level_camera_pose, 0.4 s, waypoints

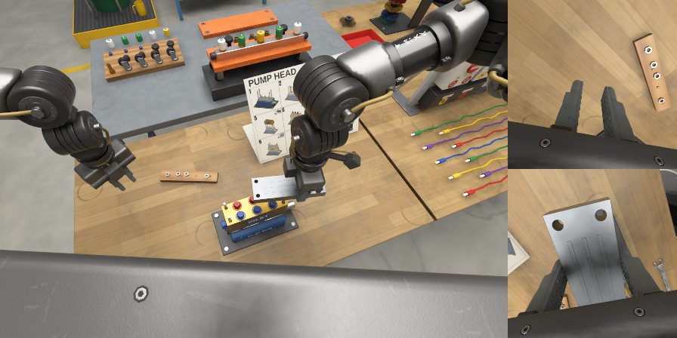R 109 524 254, 0 100 1, 11 1 -99, 58. L -341 567 285, 0 100 0, 64 0 77, 23. Base. Head 3 60. Camera 751, 0 87 50, 100 0 0
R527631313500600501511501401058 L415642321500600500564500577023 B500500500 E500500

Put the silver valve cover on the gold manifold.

R509634311499600501532501405048
